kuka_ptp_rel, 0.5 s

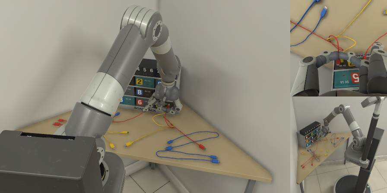R joints 28 47 8 94 -15 38 -103, 639 -214 104, 12 1 -99, 25 97 4, 0, tips 0 -11 159, 30 106 172, 0 8 161, -30 101 174. Torso joints 813. Base. Camera -419 -239 955, 80 10 -59, 12 -99 -1

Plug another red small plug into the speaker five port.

PTP_REL {A1 -1.84, A2 2.89, A3 0.76, A4 -6.43, A5 -3.44, A6 3.18, A7 -4.02}
GRIP(0.3)
SET_thumb({thumb_x 0.0, thumb_y -3.6, thumb_z 3.3})
SET_index({index_x 0.0, index_y -4.2, index_z 1.8})
SET_middle({middle_x 0.0, middle_y 4.3, middle_z 6.6})
SET_ring({ring_x 0.0, ring_y -3.6, ring_z 1.8})
